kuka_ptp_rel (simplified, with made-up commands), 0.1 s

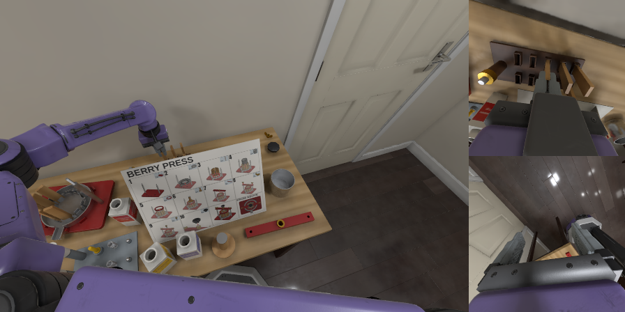R joints 147 68 29 53 -31 -118 -71, 450 -670 353, 0 0 -100, -100 6 0, 94. L joints 91 54 69 82 -62 -83 77, 556 348 103, 0 0 -100, 44 -90 0, 8. Torso joints 796. Base. Head 6 54. Camera 122 7 722, 58 6 -81, 10 -100 0

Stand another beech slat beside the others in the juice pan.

R: PTP_REL {A1 0.07, A2 0.07, A3 -0.01, A4 0.03, A5 -0.05, A6 -0.02, A7 -0.01}
L: PTP_REL {A1 1.75, A2 0.73, A3 -0.02, A4 1.03, A5 1.15, A6 -1.87, A7 0.80}
L: GRIP(0.4)
